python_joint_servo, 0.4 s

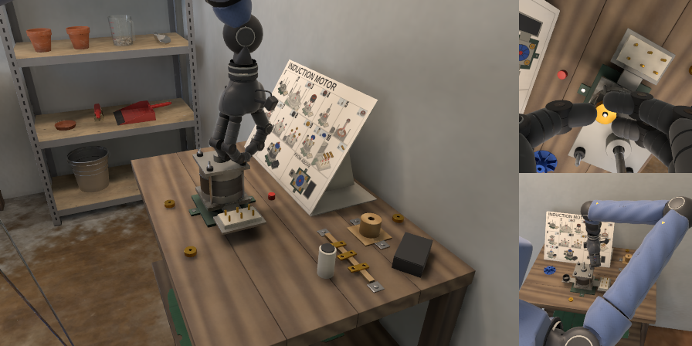R joints 121 27 -119 111 -67 21 -37, 707 -94 145, -1 0 -100, -88 -47 1, 10, tips 0 -20 159, 15 7 159, -15 18 162. Torso joints 625. Base. Camera 481 -882 542, 28 84 -47, 95 -31 0
arm.servo_j([2.117, 0.470, -2.081, 1.945, -1.169, 0.366, -0.641])
arm.gripper.move(0.010)
arm.move_thumb(0.000, -0.020, 0.159)
arm.move_index(0.015, 0.007, 0.159)
arm.move_middle(-0.015, 0.018, 0.162)
torso.move(0.625)
base.move(0.000, 0.000, 0.000)

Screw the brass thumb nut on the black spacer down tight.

arm.servo_j([2.132, 0.472, -2.073, 1.946, -1.181, 0.380, -0.643])
arm.gripper.move(0.026)
arm.move_thumb(0.000, -0.029, 0.159)
arm.move_index(0.015, 0.022, 0.159)
arm.move_middle(-0.015, 0.026, 0.161)
